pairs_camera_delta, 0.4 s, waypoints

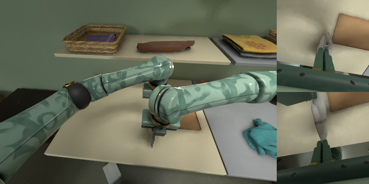R 65 142 422, -2 56 83, 100 9 -4, 3. L 75 65 516, 0 70 72, 99 7 -7, 3. Base. Head 6 46. Camera 1406, 0 -70 -72

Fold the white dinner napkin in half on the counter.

R: position x=+13 y=+0 z=-1 rotation rx=+0.0 ry=+0.1 rz=-0.1 grip=-3 | L: position x=+12 y=+0 z=-3 rotation rx=+0.2 ry=+0.1 rz=-0.1 grip=-3
